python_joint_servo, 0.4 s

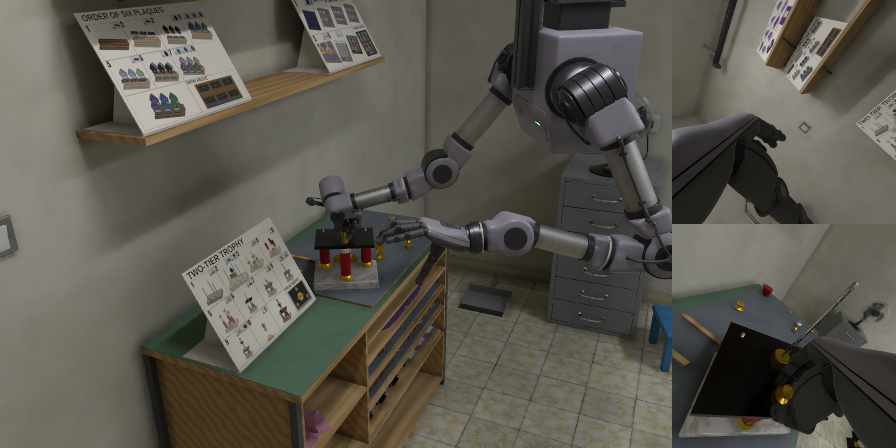R joints 32 2 45 -31 -92 119, 516 -393 180, 2 0 -100, -45 -89 -1, 21, tips 13 28 124, 22 64 125, 5 64 124, -12 40 58, -27 39 53. L joints -30 12 136 0 -20 0, 420 286 427, 76 4 -65, -65 20 -74, 96, tips 15 12 123, 26 -105 124, 5 -106 125, -16 -106 122, -40 -102 103. Torso joints 681. Base. Camera 565 1411 975, -1 -92 -38, -100 3 -4
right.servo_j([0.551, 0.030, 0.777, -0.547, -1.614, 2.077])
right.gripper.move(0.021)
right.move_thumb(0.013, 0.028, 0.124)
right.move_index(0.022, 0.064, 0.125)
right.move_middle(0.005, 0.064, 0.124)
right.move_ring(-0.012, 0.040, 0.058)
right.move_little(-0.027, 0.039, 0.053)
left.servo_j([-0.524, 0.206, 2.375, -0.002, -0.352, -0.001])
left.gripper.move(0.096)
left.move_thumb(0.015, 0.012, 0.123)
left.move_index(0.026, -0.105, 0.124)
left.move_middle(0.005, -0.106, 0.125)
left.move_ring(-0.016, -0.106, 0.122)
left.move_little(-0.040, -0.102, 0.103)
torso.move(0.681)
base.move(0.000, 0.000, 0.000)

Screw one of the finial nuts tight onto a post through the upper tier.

right.servo_j([0.365, 0.035, 1.062, -0.614, -1.422, 1.626])
right.gripper.move(0.023)
right.move_thumb(0.014, 0.028, 0.124)
right.move_index(0.022, 0.066, 0.125)
right.move_middle(0.005, 0.066, 0.124)
right.move_ring(-0.012, 0.040, 0.059)
right.move_little(-0.027, 0.039, 0.054)
left.servo_j([-0.521, 0.205, 2.376, 0.006, -0.355, -0.008])
